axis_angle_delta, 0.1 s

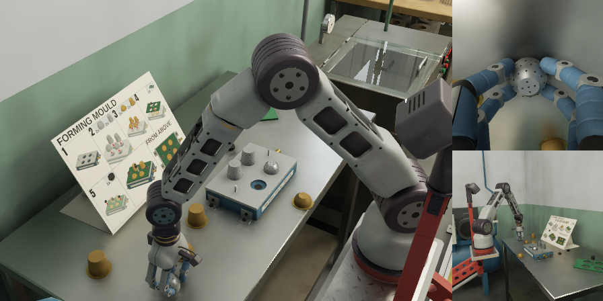R 695 309 23, 1 0 -100, 0 100 0, 28, tips 18 -22 147, 18 22 147, -18 23 147, -18 -22 147. Base. Camera 185 892 981, 42 -68 -60, -85 -52 0

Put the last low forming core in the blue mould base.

gripper: 1.3; thumb: 0.0 0.4 -0.1; index: 0.0 -0.5 -0.1; middle: 0.0 -0.4 -0.1; ring: 0.0 0.4 -0.1
base: 0.0 0.0 0.0
